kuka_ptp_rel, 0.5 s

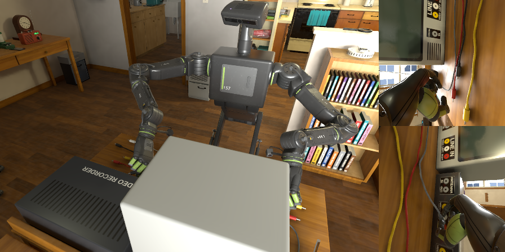R joints 91 44 -101 88 46 -44 7, 662 -242 850, 46 -45 -76, 70 72 0, 2, tips 18 34 107, 18 57 108, 6 44 63, -10 42 56, -22 42 51. L joints 56 48 -55 101 28 -69 1, 608 298 840, 35 54 -76, -84 54 -1, 10, tips 17 -29 107, 18 -65 108, 6 -43 75, -10 -40 66, -22 -39 60. Torso joints 303. Base. Camera 1121 151 1453, -77 -30 -57, -36 93 0

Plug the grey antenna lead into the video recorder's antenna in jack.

R: PTP_REL {A1 3.57, A2 -1.03, A3 -1.43, A4 -2.26, A5 24.15, A6 10.32, A7 -29.88}
R: GRIP(0.0)
R: SET_thumb({thumb_x 0.2, thumb_y -0.1, thumb_z 0.1})
R: SET_index({index_x 0.1, index_y 0.0, index_z 0.8})
R: SET_middle({middle_x 0.0, middle_y 0.9, middle_z 0.0})
R: SET_ring({ring_x 0.1, ring_y 0.8, ring_z -1.0})
L: PTP_REL {A1 -0.01, A2 -0.02, A3 -0.01, A4 -0.05, A5 -0.01, A6 0.03, A7 -0.01}
